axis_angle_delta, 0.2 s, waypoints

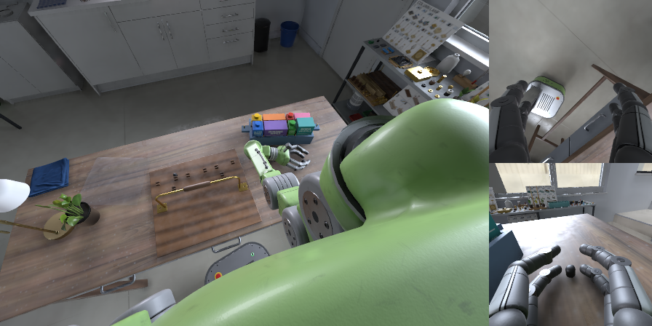R 343 -508 31, -49 -83 -26, -86 51 0, 28, tips 18 -22 146, 18 22 147, -18 23 147, -18 -23 147. L 64 597 124, 0 0 -100, 89 45 0, 126, tips 18 74 147, 18 -74 147, -18 -74 147, -18 74 147. Base. Head -30 60. Camera 89 -32 784, 43 -25 -87, -50 -87 0

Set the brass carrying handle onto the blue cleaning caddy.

right position: 1.0 1.7 2.0; rotation: 0.79 -0.54 -0.29 0.4; gripper: 2.8; thumb: 0.0 0.0 0.0; index: 0.0 0.0 0.0; middle: 0.0 -0.1 0.0; ring: 0.0 0.1 0.0
left position: 0.0 -0.1 0.1
base: 0.0 0.0 0.0
